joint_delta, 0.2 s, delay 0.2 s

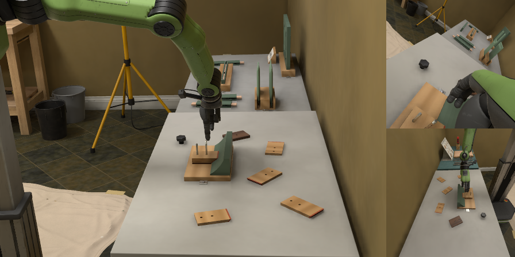R joints -53 81 75 12 85, 300 -598 121, 0 1 -100, 100 -9 -1, 66, tips 15 6 124, 24 87 126, 6 87 125, -10 40 66. Torso joints 890. Base. Camera -1304 -577 771, 93 2 -37, 0 -100 -5

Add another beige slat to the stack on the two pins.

R480453309768406501t500500500i500500500m500500500r500500500 B500500500
